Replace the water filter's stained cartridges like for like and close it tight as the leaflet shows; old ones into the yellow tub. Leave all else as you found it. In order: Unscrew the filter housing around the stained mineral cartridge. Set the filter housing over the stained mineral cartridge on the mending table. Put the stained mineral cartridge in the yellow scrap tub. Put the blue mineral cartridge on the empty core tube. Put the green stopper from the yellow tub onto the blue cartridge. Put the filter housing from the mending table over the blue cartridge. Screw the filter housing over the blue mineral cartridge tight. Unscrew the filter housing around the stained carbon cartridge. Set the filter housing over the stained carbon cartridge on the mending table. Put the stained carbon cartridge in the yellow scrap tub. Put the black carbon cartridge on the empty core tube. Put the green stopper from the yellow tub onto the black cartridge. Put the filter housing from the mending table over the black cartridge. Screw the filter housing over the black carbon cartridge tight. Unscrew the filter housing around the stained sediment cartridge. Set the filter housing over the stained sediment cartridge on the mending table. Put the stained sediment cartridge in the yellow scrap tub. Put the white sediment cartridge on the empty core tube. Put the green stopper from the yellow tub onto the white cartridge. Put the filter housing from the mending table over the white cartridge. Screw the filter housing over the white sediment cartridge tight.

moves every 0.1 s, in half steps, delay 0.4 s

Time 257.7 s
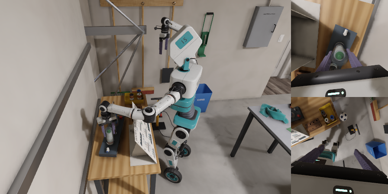C534 R542643646500600500545500589128e604611668 L430743478500600500403500477059e503679461

L500500500500616500500
L500500500500616500500
L500500500500614500500
L500500500500614500500
L500500500500616500500e500494498
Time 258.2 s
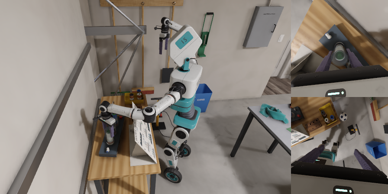C534 R542643646500600500545500589128e604611668 L430743478499600500435500576059e504679461

L500500500500616500500
L500500500500616500500
L500500500500616500500
L500500500500616500500
L500500500500616500500
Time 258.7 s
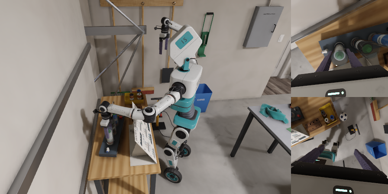C534 R542643646500600500545500589128e604611668 L430743478500600500538500592059e503678461

L500500500500616500500
L500500500500616500500
L500500500500616500500
L500500500500616500500
L500500500500608500510e498496500
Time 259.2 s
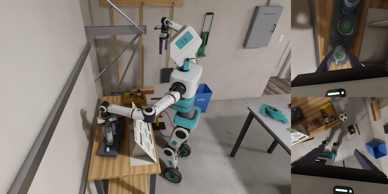C534 R542643646500600500545500589128e604611668 L430743478500600500600500508059e503679461

L500500500500570500500
L500500500500530500500
hold
L500500500500492500500
L500500500500450500500
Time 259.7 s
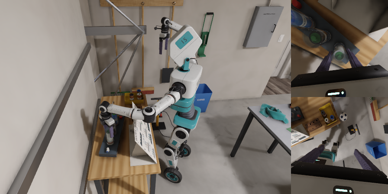C534 R542643646500600500545500589128e604611668 L430743478500600500558500418059e503678461

L500500500500408500500
L500500500500390500500
L500500500500386500500
L500500500500386500500
L500500500500386500500
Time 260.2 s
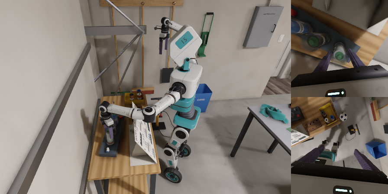C534 R542643646500600500545500589128e604611668 L430743478500600500572500431069e503679461

L500500500500386500500
L500500500500386500500e500494498
L500500500500386500500
L500500500500386500500
L500500500500386500500
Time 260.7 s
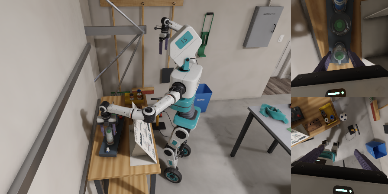C534 R542643646500600500545500589128e604611668 L430743478500600500595500531069e503679461

L500500500500386500500
L500500500498386500500
L500500500498384500500
L500500500500386502500
L500500500500386502500
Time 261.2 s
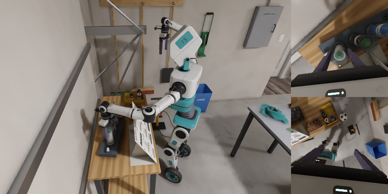C534 R542643646500600500545500589128e604611668 L430743478500600501517499599069e503679461

L500500500500386500500
L500500500500386500500e496494499
L500500498500386500500
L500498500500386500500
L502502500500386498500
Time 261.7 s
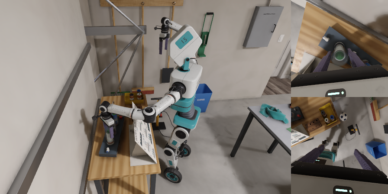C534 R542643645500600500545500589128e604611668 L430743478499600500421500561069e503679461

L500502500500392500479
L500500500500424500500
L500498500500460500500
L500500500500484500500
hold
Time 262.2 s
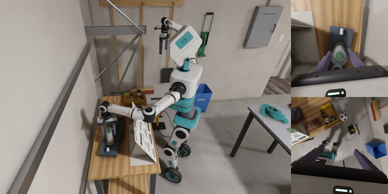C534 R542643646500600500545500589128e604611668 L430744478500600500409500459069e503679461

hold
hold
hold
L500500500500546500500
L500500500500590500500
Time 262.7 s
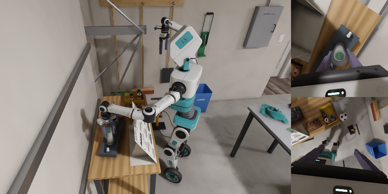C534 R542643646500600500545500589128e604611668 L430743478500600500424500435059e503679461

L500500500500606500500
L500500500500608500500
L500500500500608500500
L500500500500606500500
L500500500500606500500
L500500500500608500500e500496498
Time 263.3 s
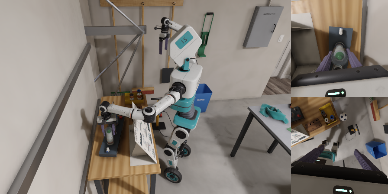C534 R542643646500600500545500589128e604611668 L430743478500600500400500504059e503679461

L500500500500608500500
L500500500500608500500
L500500500500608500500
L500500500500608500500
L500500500500606500500
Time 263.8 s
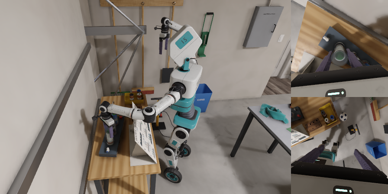C534 R542643646500600500545500589128e604611668 L430744478499600500451500587059e503679461

L500500500500606500500
L500500500500608500500
L500502500500608500500
L500502500500608500500e498496500
L500502498500608500500
